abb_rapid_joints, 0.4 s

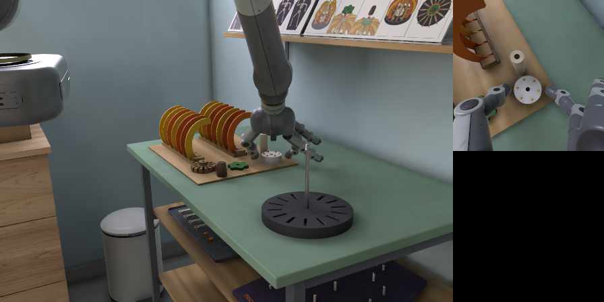R joints -6 66 23 88 31 14 -7, 651 365 35, 17 51 -84, 95 -31 0, 68, tips 0 -47 176, 30 123 159, 0 45 178, -30 123 159. Torso joints 864. Base. Camera 232 -800 414, 23 93 -29, 97 -25 -3
MoveAbsJ [-5.7,65.8,22.9,88.2,31.4,14.2,-6.6], vmax, fine, tool0;
g_MoveTo 68.4;
Set_thumb [0.0,-47.1,176.0];
Set_index [30.3,122.8,158.7];
Set_middle [0.0,44.5,177.9];
Set_ring [-30.3,122.9,158.7];
Set_torso [864.5];
Set_base [0.0,0.0,0.0];

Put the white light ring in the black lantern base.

MoveAbsJ [-5.7,66.2,23.0,88.0,31.5,13.8,-6.6], vmax, fine, tool0;
g_MoveTo 62.8;
Set_thumb [0.0,-43.2,176.0];
Set_index [30.3,125.5,156.2];
Set_middle [0.0,40.6,177.9];
Set_ring [-30.3,125.5,156.1];
